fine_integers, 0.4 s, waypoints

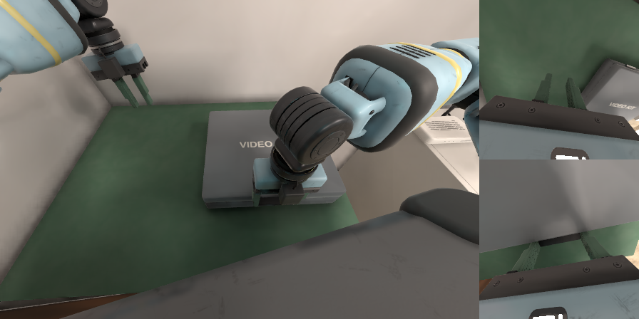R 328 -134 71, -4 2 -100, -22 -98 -1, 80. L 662 134 143, -14 -10 -99, -12 -99 11, 29. Base. Camera 214 -19 419, 56 -15 -81, -27 -96 0
32801,-13419,7087,-31111,3470,665,7981,66212,13419,14297,30227,-1888,-2047,2881,0,0,0

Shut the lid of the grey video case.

32803,-13420,7087,-31132,3462,834,9487,66155,13393,14243,30226,-1887,-2048,4782,31,-2,-3
